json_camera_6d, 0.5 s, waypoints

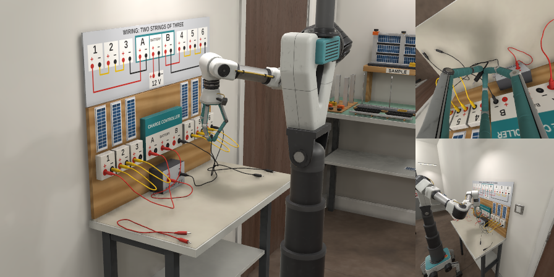R 11 2 2297, -2 94 35, -100 2 -9, 3, tips 0 -12 199, 2 2 198, -7 5 198. Base. Camera 1631, 0 -96 -27
{"arm": {"position": [0.011, 0.002, 2.297], "rotation": [0.094, 0.351, -0.932, -0.995, 0.018, -0.093], "gripper": 0.003, "thumb": [0.000, -0.012, 0.199], "index": [0.002, 0.002, 0.198], "middle": [-0.007, 0.005, 0.198]}, "base": [0.000, 0.000, 0.000]}

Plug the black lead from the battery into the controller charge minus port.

{"arm": {"position": [-0.069, 0.014, 2.290], "rotation": [0.758, 0.289, -0.584, -0.645, 0.206, -0.736], "gripper": 0.000, "thumb": [0.000, -0.007, 0.198], "index": [-0.001, -0.001, 0.197], "middle": [-0.003, 0.002, 0.197]}, "base": [0.000, 0.000, 0.000]}
